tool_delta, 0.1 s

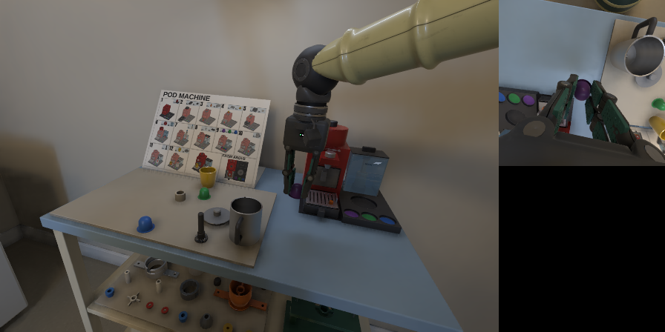R 122 218 443, 0 100 0, -92 0 40, 25. Camera 341, 2 38 93, 100 -7 0

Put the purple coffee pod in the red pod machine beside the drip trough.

R479451509501501495494
